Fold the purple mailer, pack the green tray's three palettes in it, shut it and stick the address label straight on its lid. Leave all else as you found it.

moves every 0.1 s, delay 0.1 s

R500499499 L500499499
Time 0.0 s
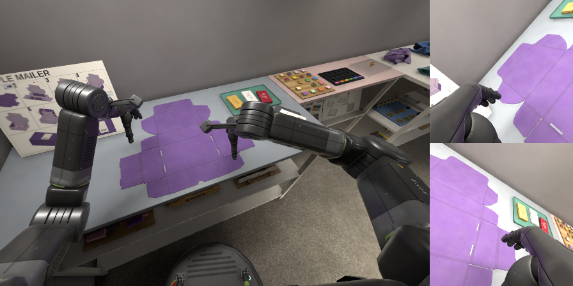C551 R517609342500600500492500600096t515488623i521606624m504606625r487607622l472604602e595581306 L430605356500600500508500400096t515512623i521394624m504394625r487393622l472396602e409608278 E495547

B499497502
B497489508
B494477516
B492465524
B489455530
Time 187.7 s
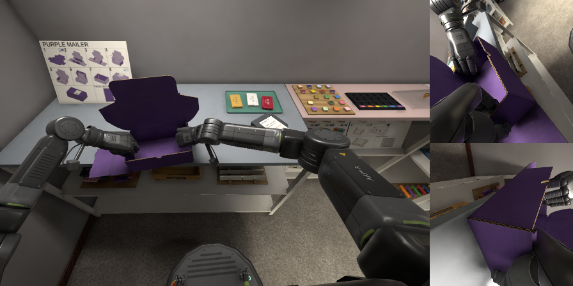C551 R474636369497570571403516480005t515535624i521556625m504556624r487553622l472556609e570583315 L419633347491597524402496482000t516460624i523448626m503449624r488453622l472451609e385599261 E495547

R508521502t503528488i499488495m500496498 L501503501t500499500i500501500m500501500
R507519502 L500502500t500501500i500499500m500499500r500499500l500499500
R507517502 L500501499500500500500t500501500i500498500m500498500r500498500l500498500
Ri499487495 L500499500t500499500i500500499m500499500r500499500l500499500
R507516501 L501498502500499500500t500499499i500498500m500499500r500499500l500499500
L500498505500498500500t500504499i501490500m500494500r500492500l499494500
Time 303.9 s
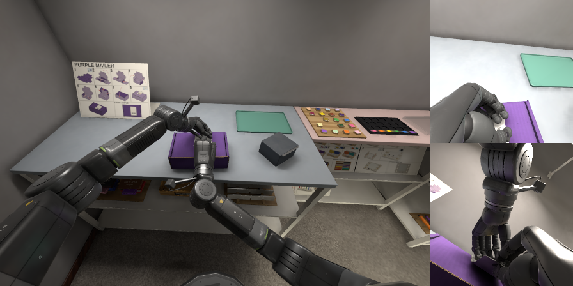C544 R489616368500554584500416554000t515542624i521552625m503553624r488545620l473550610e555630274 L497616386568573495514480403013t515467624i521439626m504439625r488440621l474437609e422581300 E492540

Rt500499500i501501500m500501500r500501500l500501500 Ll494499501
Rt500498500i501501500m500502500r500502500l500502500 Lr499496502l495499501
Rt499498500i501502500m500502500r500503500l500503500
Rt499496500i500502500m500503500r500503500l500504500
R501499500t499492500i500507499m500505500r499512502l500507500
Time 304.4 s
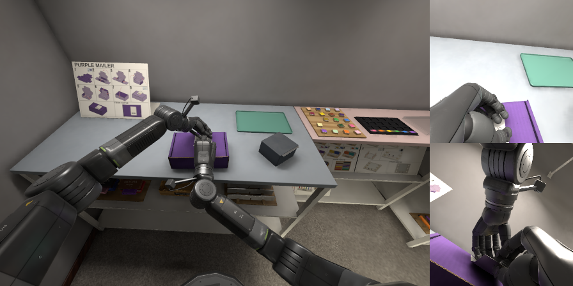C544 R489616368500555584500416555000t516541624i522554626m503555624r487548620l473552610e555630274 L497616386568573495514480403013t515467624i521439626m504439625r487439621l474437609e422581300 E492540

Rt499491501i499506500r500508500l499511500 Lr499495502l495498501
Rt499491501m500503501r500509500l499508500
Rt499494501r500505500l500505500
Rm501501501 Lr500495502l494498500
Rt498498500
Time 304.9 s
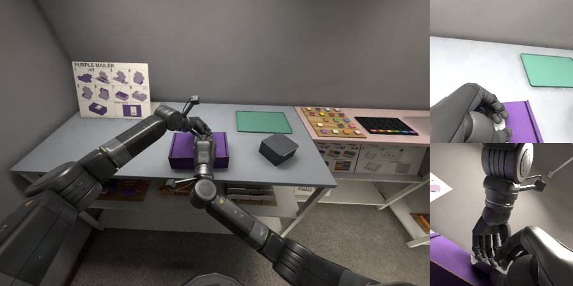C544 R490616368500555584500416555016t516530625i522561626m503560625r487559621l473563610e556630274 L497616386568573495514480403013t515467624i521439626m504439625r487439622l474437609e422581300 E492540

R501498500r500501500 Lr500494502
Rt498500500
Rt498500500i499501500m500501500r500502500l499502500 Lr499494502
hold
Rt498501500
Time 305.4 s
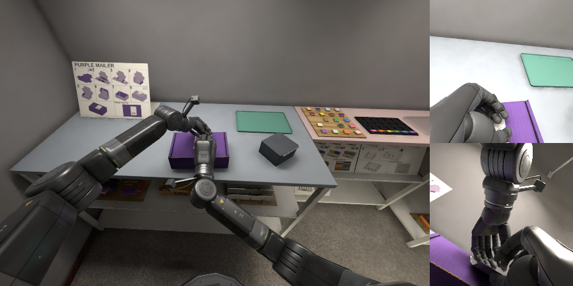C544 R490616368500555584500416555017t515529625i521561626m504561625r487561621l473563610e556630274 L497616386568573495514480403013t515467624i521439626m504439625r488439622l474437609e422581300 E492540

hold
R500499499
Rt499501500 Lr498494502
hold
Rt500501500 Ll494498501
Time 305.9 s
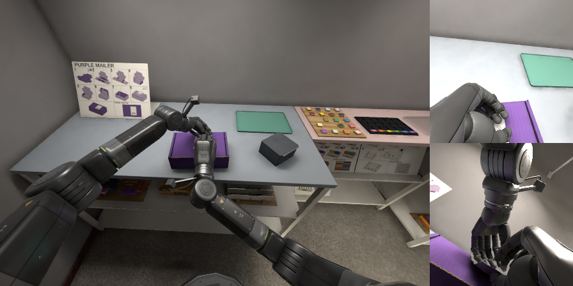C544 R490616368500555584500416555016t514530625i521562626m504561625r487562621l472565609e555630274 L497616386568573495514480403013t515467624i521439626m504439625r488439622l473437609e422581300 E492540

Rt500501499 Lr499493501
R500499500t500501499 L500506498l494498501
Ll493498501
R499499500
Lr499495502
